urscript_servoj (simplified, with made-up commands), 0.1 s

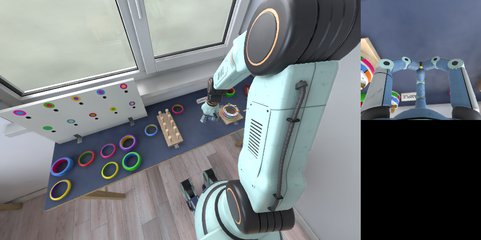R joints 18 17 121 6 32 -74, 359 -125 37, -1 0 -100, 62 78 -1, 7, tips 0 -12 132, 11 6 131, -10 5 132. Torso joints 183. Base. Camera 43 183 640, 51 -22 -83, -39 -92 0
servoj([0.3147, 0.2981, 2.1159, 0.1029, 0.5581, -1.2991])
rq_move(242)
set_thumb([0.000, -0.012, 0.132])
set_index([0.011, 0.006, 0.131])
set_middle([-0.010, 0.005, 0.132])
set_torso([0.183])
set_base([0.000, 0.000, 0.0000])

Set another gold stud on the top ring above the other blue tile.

servoj([0.3456, 0.2485, 2.0955, 0.1005, 0.6299, -1.4022])
rq_move(255)
set_thumb([0.000, -0.007, 0.128])
set_index([0.004, 0.002, 0.126])
set_middle([-0.002, 0.001, 0.127])
